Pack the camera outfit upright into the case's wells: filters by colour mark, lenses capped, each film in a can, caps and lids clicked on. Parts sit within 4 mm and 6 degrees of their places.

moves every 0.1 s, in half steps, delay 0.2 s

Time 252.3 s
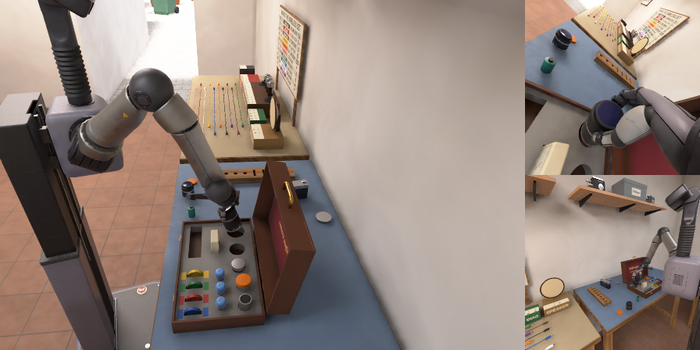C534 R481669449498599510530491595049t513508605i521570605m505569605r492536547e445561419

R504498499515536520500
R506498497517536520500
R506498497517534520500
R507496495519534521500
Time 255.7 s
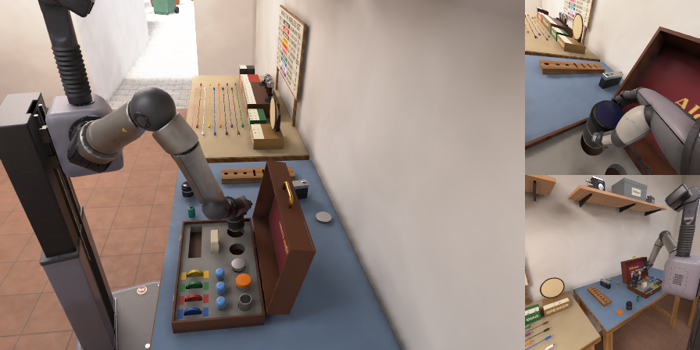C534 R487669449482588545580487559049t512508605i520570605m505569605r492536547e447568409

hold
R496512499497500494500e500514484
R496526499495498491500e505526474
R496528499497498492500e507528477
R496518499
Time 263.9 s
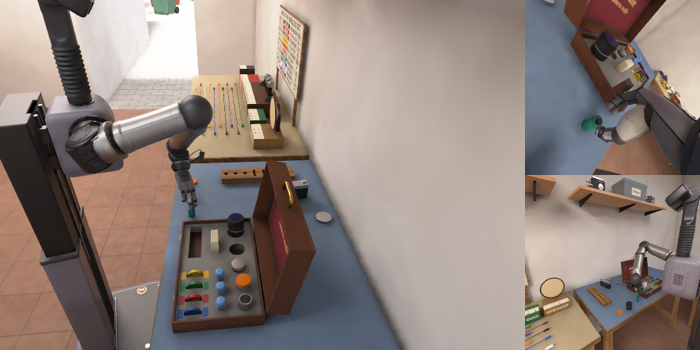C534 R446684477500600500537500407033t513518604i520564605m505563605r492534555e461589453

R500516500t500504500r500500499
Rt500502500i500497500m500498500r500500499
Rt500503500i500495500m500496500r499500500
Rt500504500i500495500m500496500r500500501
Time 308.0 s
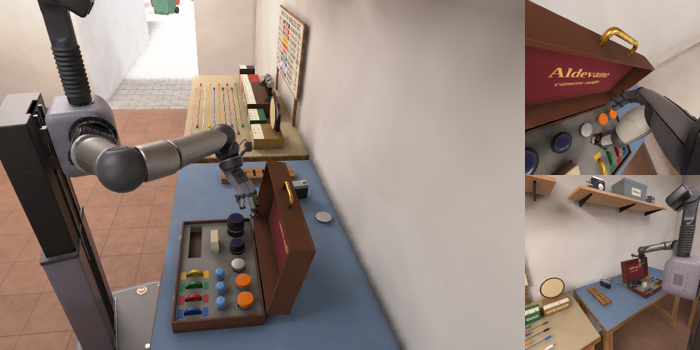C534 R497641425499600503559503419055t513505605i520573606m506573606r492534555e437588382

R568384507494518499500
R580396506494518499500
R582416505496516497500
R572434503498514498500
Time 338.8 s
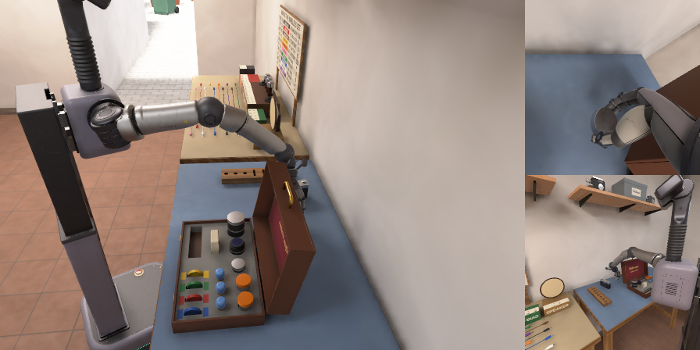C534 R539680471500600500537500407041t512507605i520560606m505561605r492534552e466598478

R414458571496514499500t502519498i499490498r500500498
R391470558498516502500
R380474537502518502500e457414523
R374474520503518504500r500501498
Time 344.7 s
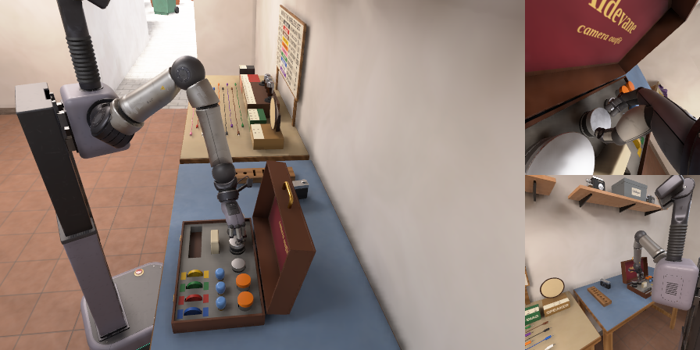C534 R490678430499600496537497407030t512517605i520560606m505559605r492534556e454568472

Rt500504499i500497499m500498499
R498500502t501513497i499494498m500495498r500500498
Rt500501500i500499500m500499500r501500500
R498504502t501506498i500497499m500497499r500500499
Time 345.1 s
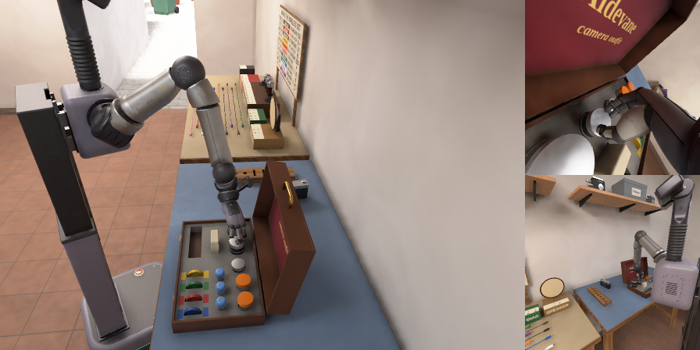C534 R490678430499600496537497407021t513521604i520555605m505555605r491534555e454568471

R498510502t499495501i501503501m500503501r500500501
R498518502i500503501
R498520502t499496502
R498518502m500501501
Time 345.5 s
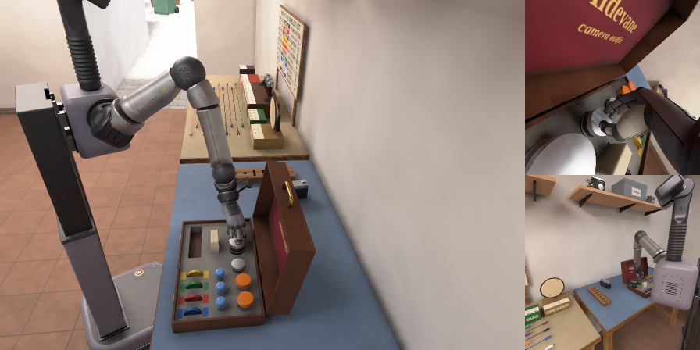C534 R490679430499600496537497407012t513528603i520552604m505552604r492534555e455568472

R498518500t500496502
Rt500490501i500507500m500505500
R500504498t500487502i500508500m500505500
R500492498t500486502m500503500
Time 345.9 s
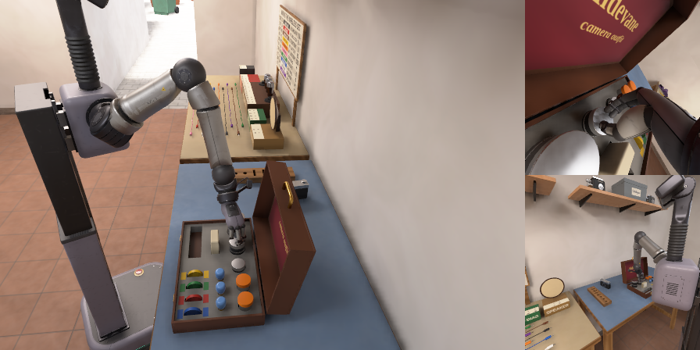C534 R490680431500600496537497407015t513528603i520554605m505555605r492534555e456569471

R500490500t500477501i500515500m500510500
R497490504t500470499i500515500m500514500
Rt500482499i500510500
Rt500497500i500503500
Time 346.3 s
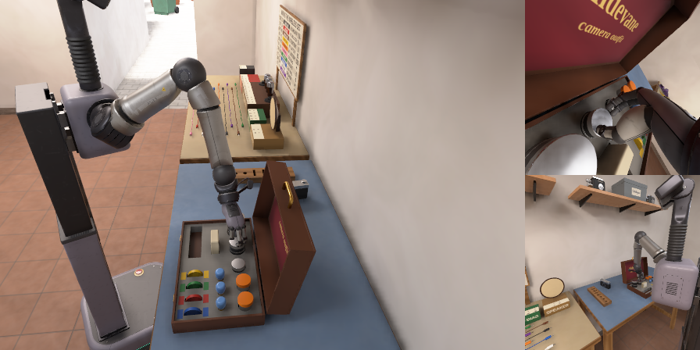C534 R490679430499600497537498407035t513515605i520564605m505561605r492534555e455568471

Rt500506500
hold
hold
R498502502
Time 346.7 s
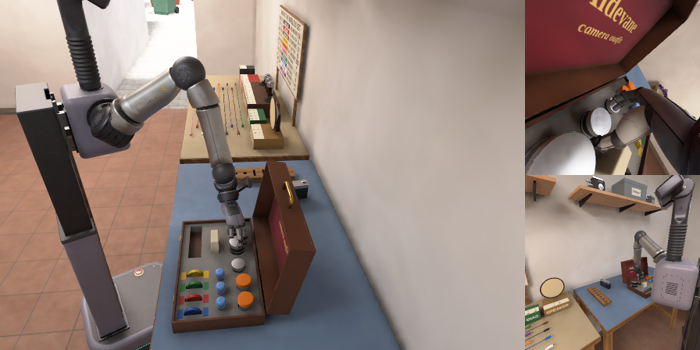C534 R490678430499600496537497407059t513501604i520574605m505573605r492534555e455568472

R498514502e509514505
R500526502e516524504
R500524502e516522504
hold
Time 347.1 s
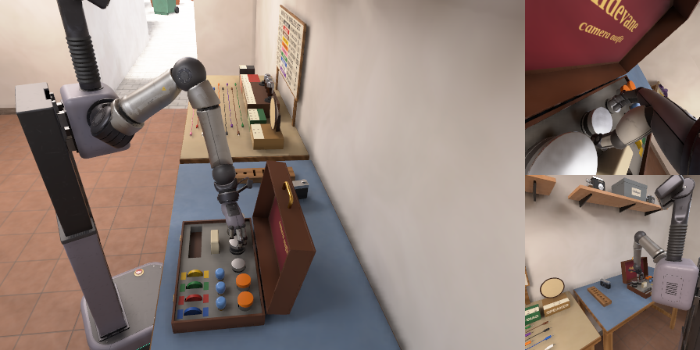C534 R490680430499600496537497407056t513505604i520574605m505573605r492534555e455569472

R498502500
Rt500506500i500495500m500496500
Rm500495500
Rt500506500i500495500m500495500
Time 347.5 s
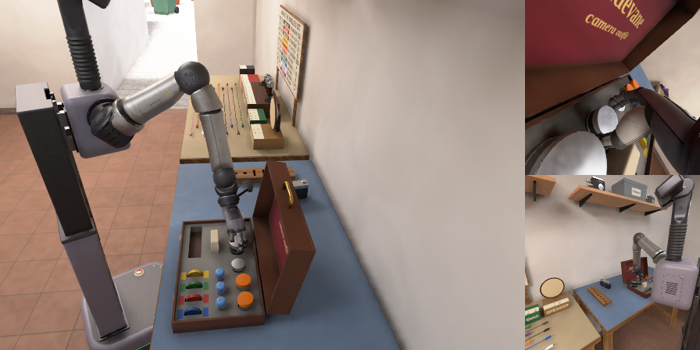C534 R490682431499600496537497407056t513505604i520573605m505573605r492534555e457571472

Rt499505500i500495500m500495500
Rt499500500i500495500m500495500
Ri500495500m501500500
Rt500505500i500499500m500498500
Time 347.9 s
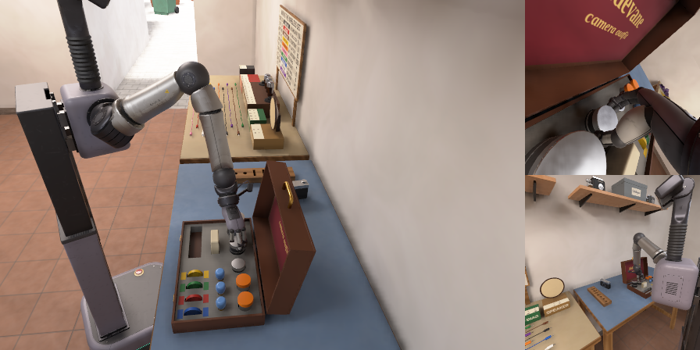C534 R490682430499600496537497407044t513510604i520567605m505567605r492534555e457571472

Rt501516499i500496500m500495499r500500498
Rt502524496i499491498m499490497
Rt502524495i499489498m500489497r500500497
Rt501524495i499487498m500487497
R498490500r500500498
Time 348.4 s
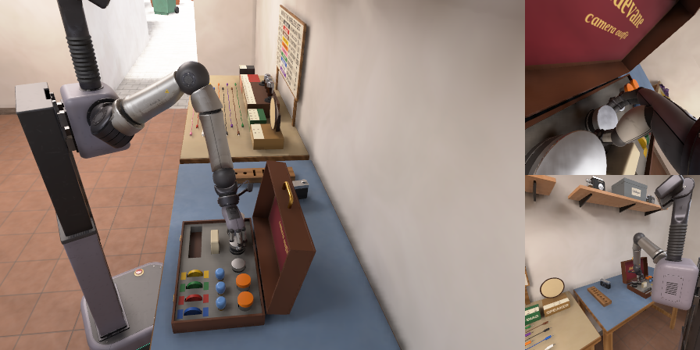C534 R490683431498600496537497407041t513513604i520566605m505566605r492534554e457571472

R498482502r500500498
R498472502r500500498
R498468502
R498472502i498489498r500500498
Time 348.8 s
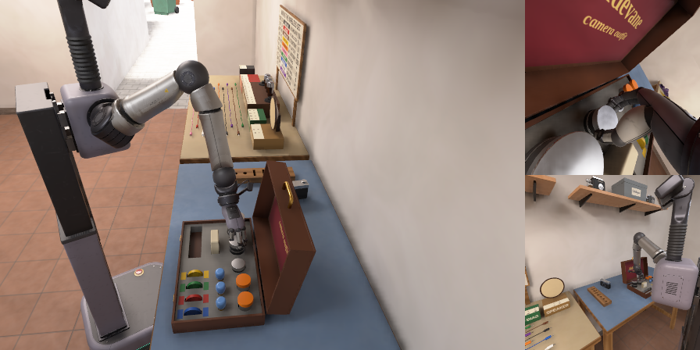C534 R490681430498600496537497407041t513512605i520565605m505566605r492534551e456571472

hold
hold
Rt502524495r500501499
hold
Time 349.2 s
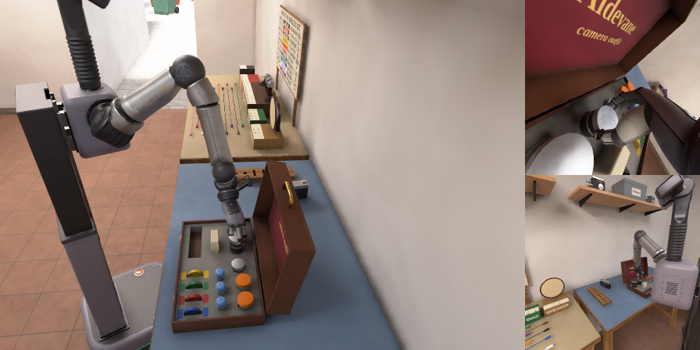C534 R490677431499600496537497407041t513512605i520565605m505566605r492534549e454567473

R498500500
R498510500
R498524502r500501499
R498528502
R498522502
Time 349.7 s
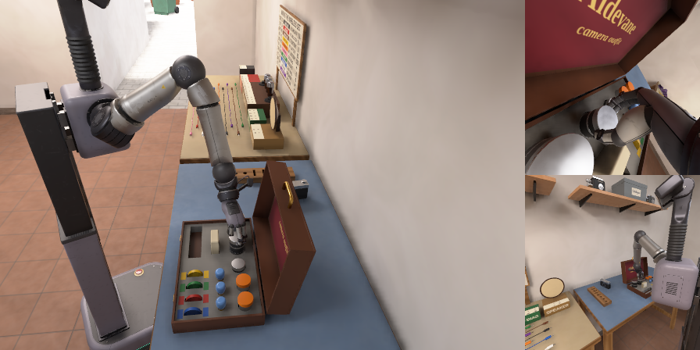C534 R490678430499600496537497407041t513512605i520565605m505566605r492535548e455568473

R498510502
R498504502t502518497i499491499m500491498
Rt501506500i500497500m500497500
R498498502t500499500i500501500m500501500
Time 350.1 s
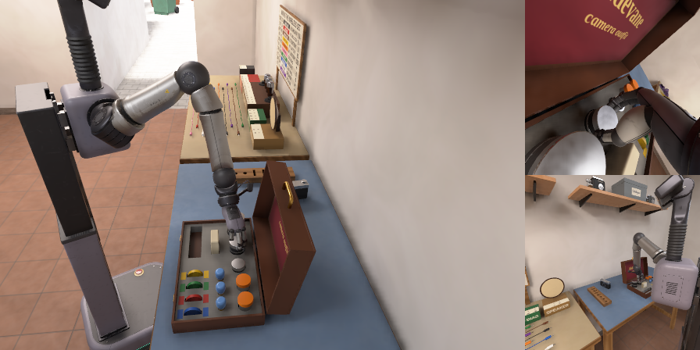C534 R490682430498600496537497407041t513512605i520565605m505566605r492536547e457571472

Rt500498500i500502500m500502500
Rt500497500i500503500m500503500
Rt500496500i500504500m500504500
Rt500494500i500506500m500506500r500499504
Rt500496500m500504500r500498505
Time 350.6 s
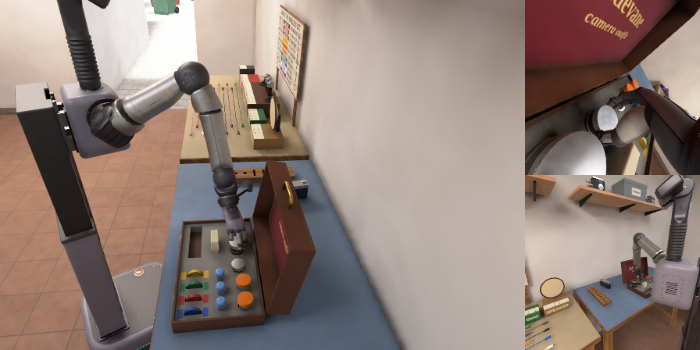C534 R490682430499600496537497407046t513510605i520568606m505569606r492536547e457571472

Rr500498505
Rr500499504
Rr500500503
hold
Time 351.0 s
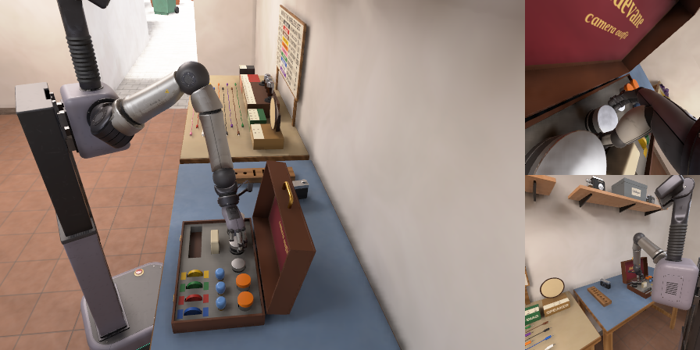C534 R490682431499600496537497407056t513505605i520574606m505574606r492534552e457571472

Rr500500501
Rr500500501
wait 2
R498490500
R498482500
R498470502
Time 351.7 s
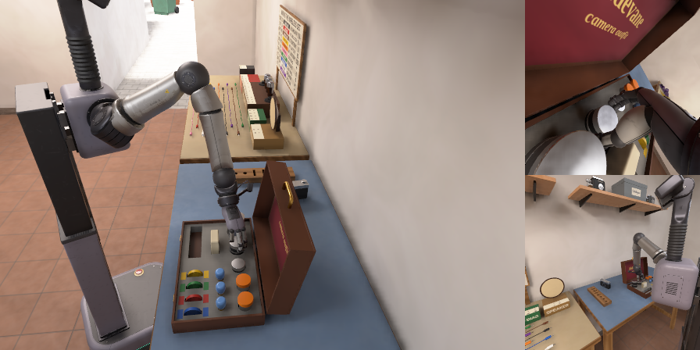C534 R490682430499600496537497407057t513505605i520574606m505574606r492534555e457571472

R497458504t500502500i500498500m500498500
R498434512500500498500t500504500m500497499
R497414524t500502500m500498500
R489414555499498494500t500506500i500497500m500497500
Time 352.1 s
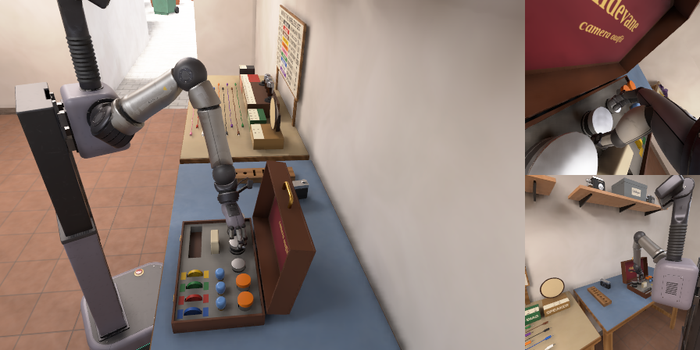C534 R490678430499600496537497407056t513505605i520573606m505574606r492534555e455568473

R478428588499494490500t500514499i499493500m500493499r500500498
R475456614500494488500t500499500i500500499m500501500r500501500
R479480628500494486500i500502500m500503500r500500501
R489500632502496488500i500504500r500500501e472500577
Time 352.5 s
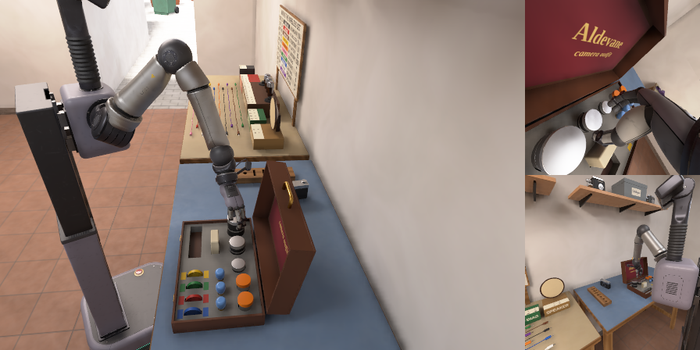C534 R489665438502600496538496408044t513512605i520569606m505569605r492534555e445557476

R499512631502496488500e482512572
R518516627504500488500e497520554
R538516624503502490500e511526536
R562514613505506493500
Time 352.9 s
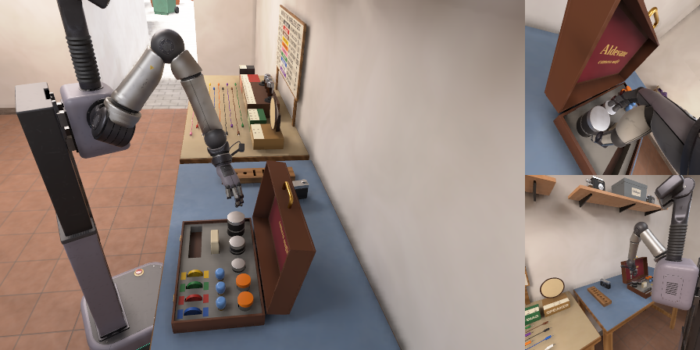C534 R487663460510599496540493409051t513508605i520571605m505571605r492534556e438555490

R579510603507508495500
R595506589507510495500
R605502578507510495500
R612502567507510495500
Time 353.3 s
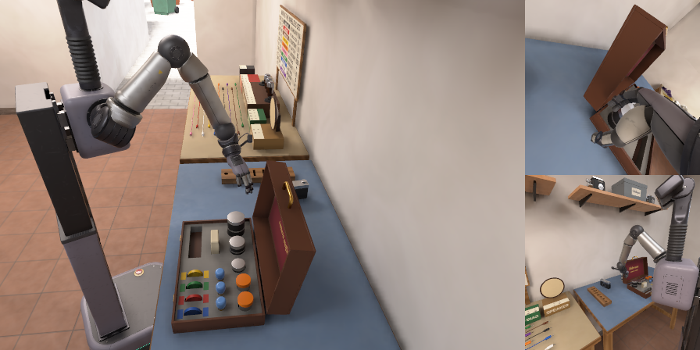C534 R496666481515599498537493408052t513507605i520572605m505572605r492534556e442561494

R615500562509512493500e552570501
R615504560511512489500e547580508
R609508561512512487500e543588514
R589518560510508487500e534590521
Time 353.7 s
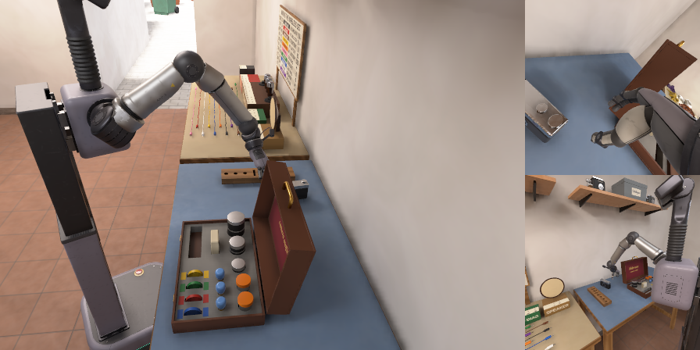C534 R515666494518598501531495405052t513507605i520572605m505572605r492534556e452571493

R563524557508504489500
R533520541
R513510522
hold
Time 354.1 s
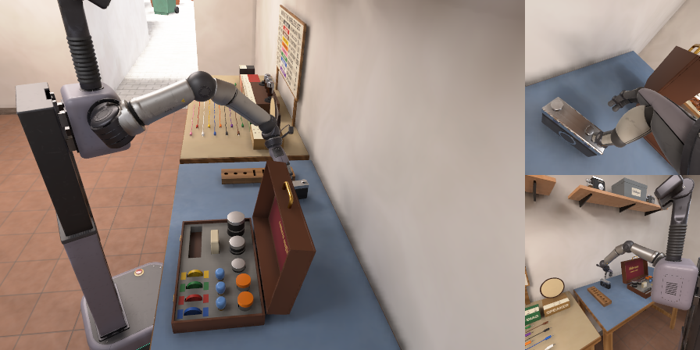C534 R532669504523597505525499403052t513507605i520572605m505572605r492534556e458587496

hold
hold
hold
hold
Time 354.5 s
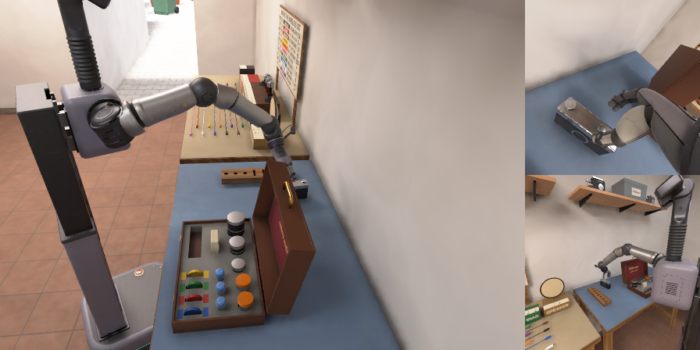C534 R534671507525597507525500403052t513507605i520572605m505572605r492534556e459590497

hold
R500518502t500502500i500499500m500498500
R503542504t500511499i500495500m500495499r500500498
R509562505t500504500i500498500m500498500r500500499
R513564506t500512498i500493499m500493499r500500498
R512550504t500503500i500495500m500496501r500500501
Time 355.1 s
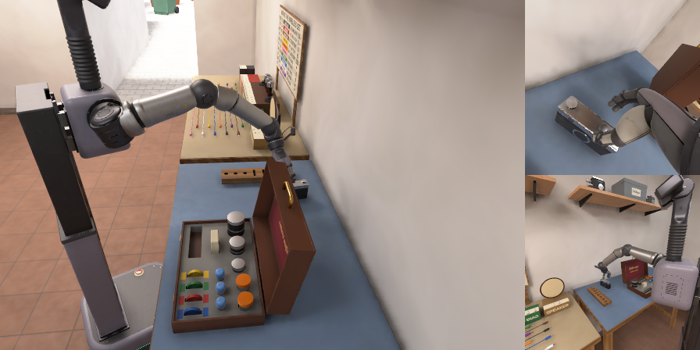C534 R534674507525597507525500403047t513510605i520570605m505569605r492534555e459593498

R506532503t500503500i500495500m500496500
R500514500t500497500i500496500m500496500
R498504500i500495500m500495500
Rt500498500i500501500
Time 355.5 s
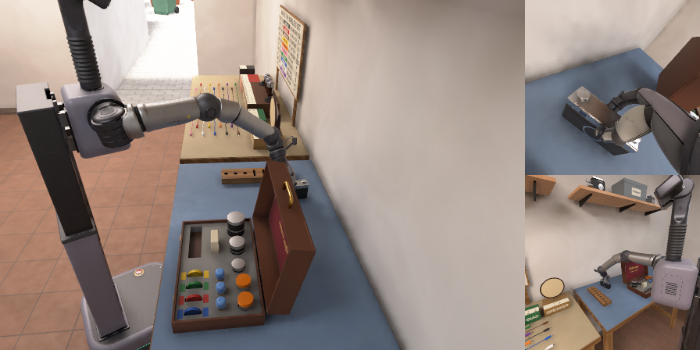C534 R537683508525597506525500403035t513516604i520564605m505564605r492534555e461603498

Rt500507500i500498500m500498500
Rt501518497i499494499m500494498r500500498
Rt502526493i499488497m499490496
Rm499489496r500500497
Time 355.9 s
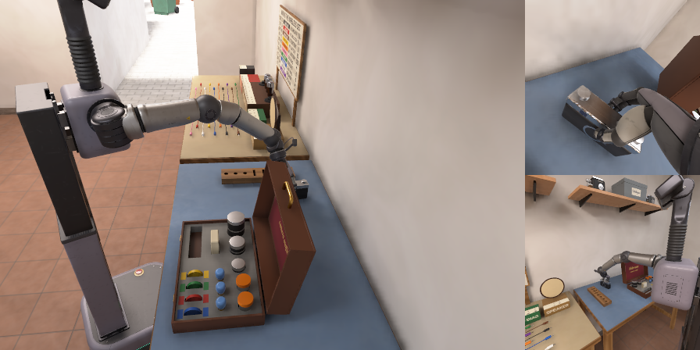C534 R537684507525597506525500403034t513515604i520562605m505561605r492534555e461604498

R498498500t502525493i499486497m499486496
Rr500500498
Ri499487497r500500498
Rt502525492m500487495r500500498
hold
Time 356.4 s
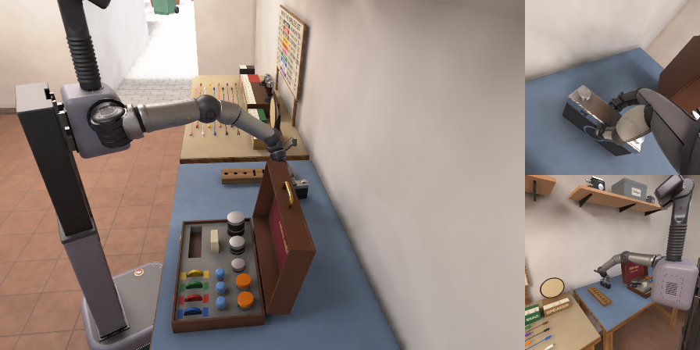C534 R537684508525597507525500403030t513517604i520560605m505560605r492534551e461604498

Rr500500498
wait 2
R496490499r500501499
R494482499
R492470499
R488458500500502498500
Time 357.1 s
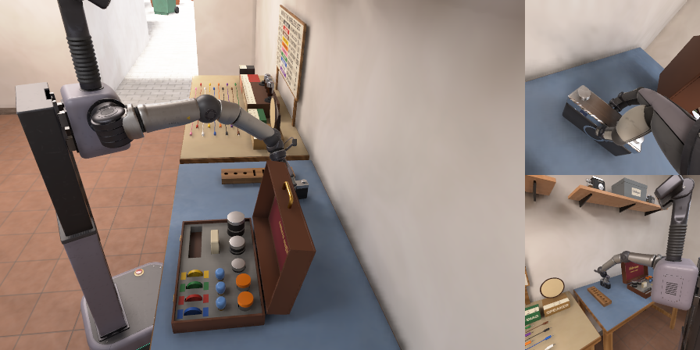C534 R537684507525597507525500403030t513517604i520560605m505560605r492535548e461604498

R479452505501512496500r500501499
R470448512501524496500
R465456520501536494500
R463466521501542494500
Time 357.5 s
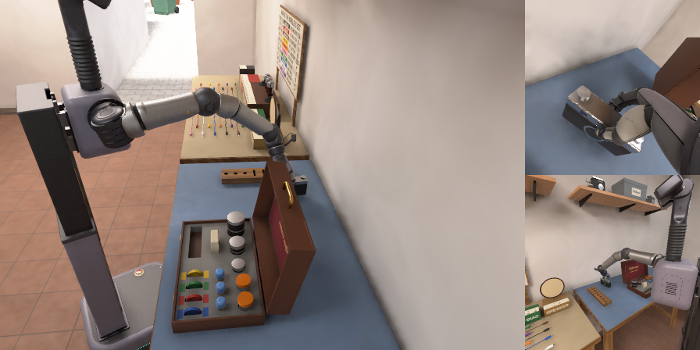C534 R535678508526596506522500402030t512517604i520560605m505560605r492535547e460598498

R457476519501546494500
R448480515503546494500e489494525
R432480507503546494500
R417476501503546494500
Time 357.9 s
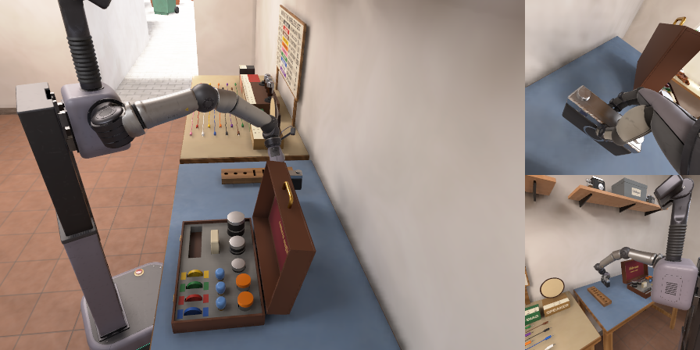C534 R529673511530595499497500400030t512517604i520560605m505560605r492536547e458596501

R396472490503546494500
R383470483503544496500
R373468471504542497500e473408476
R371468465504540497500e472412468
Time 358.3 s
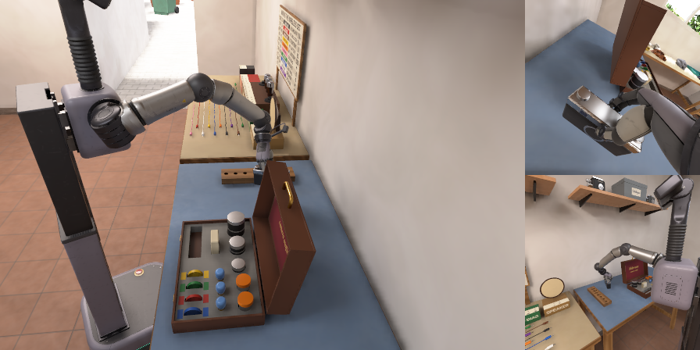C534 R515670510533594493470503405030t512517604i520560605m505560605r492536547e455589503

R371470455504538499500e468414464
R374472449504536499500e472422452
R377474441504536499500e476430438
R382474434506536499500e474434434
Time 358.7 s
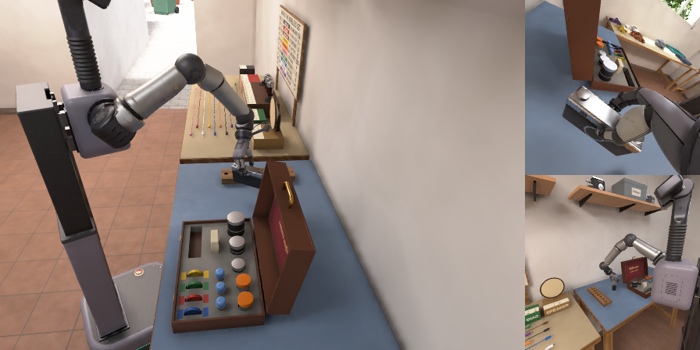C534 R493665503532594487448506415030t512517604i520560605m505560605r492536547e450573499

R389478423506536499500
R394480413504538499500
R404486405504540499500t504526492m500488496
R413490398504540497500
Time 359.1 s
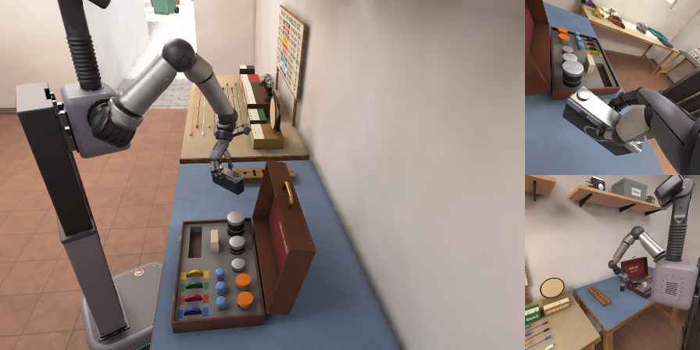C534 R474662491531594484431510428030t512517604i520560605m505560605r492536547e445561489

R426494389504542497500e471466430
R435498382504542497500e473474430
R447504378504544497500
R456508377503544496500
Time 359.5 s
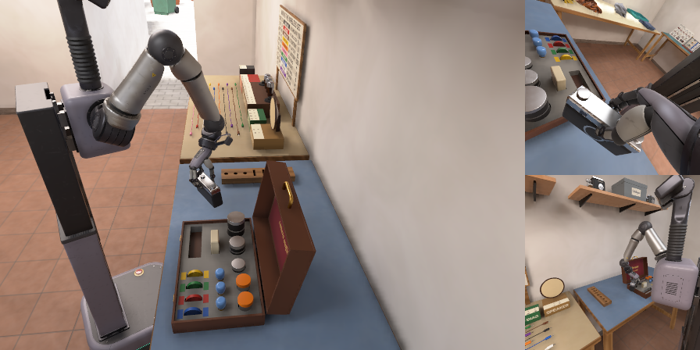C534 R460661473528594479416514447030t513517604i520560605m506560605r492536547e440553477

R468516375503544496500
R480524378501542496500
R495534399501538496500
R508540424501530496500
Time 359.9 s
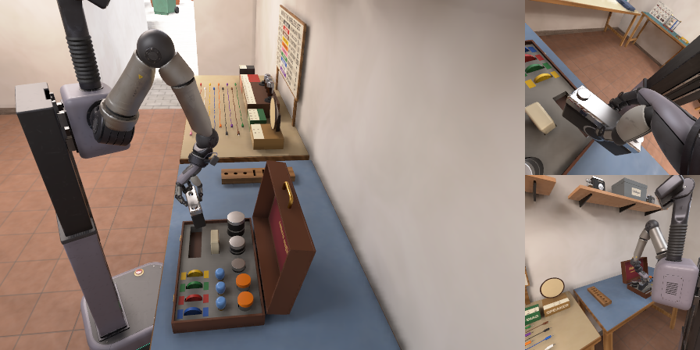C534 R453663451524594475406517472030t513517604i520560605m506560605r492536547e437551464

R511530459498518498500
R506514483
hold
hold
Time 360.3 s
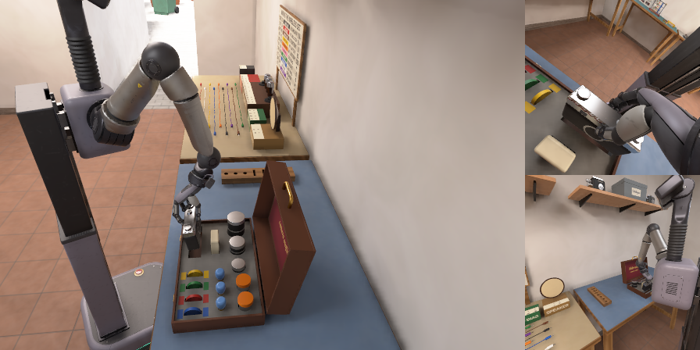C534 R454670438521593471402518488030t513517604i520560605m506560605r492536547e442556455

hold
hold
hold
R498512502501500496500
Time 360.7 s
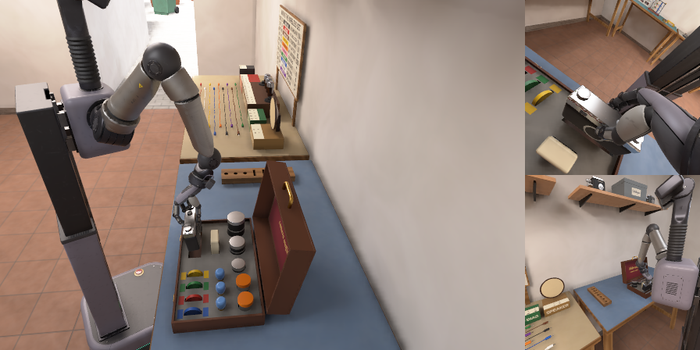C534 R454670438521593471402518488030t513517604i520560605m506560605r492536547e442556455

R496526501503498494500
R496530501
R496520503
R491508507500500498500
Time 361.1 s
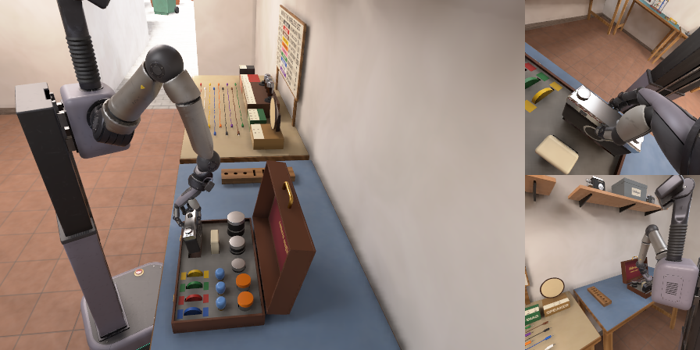C534 R454673437523593471403520488030t513517604i520560605m506560605r492536547e444558455

R487500510
R489500511500500500500
R495502507499500504500
R504508503502500512500e515520492
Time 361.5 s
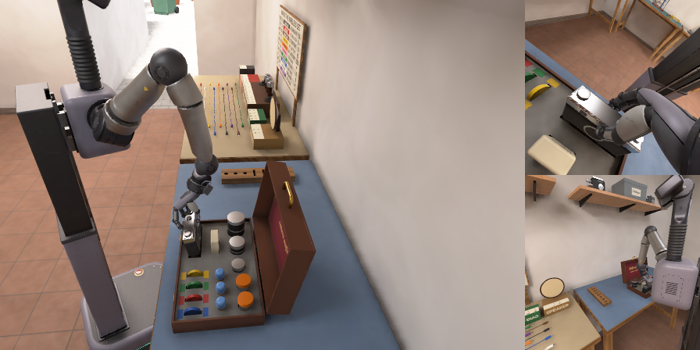C534 R453675438524593472403521488030t513517604i520560605m506560605r492536547e446559456

R510512499504500519500
R514516498505500525500
R517516496505500525500
R515518496503500521500
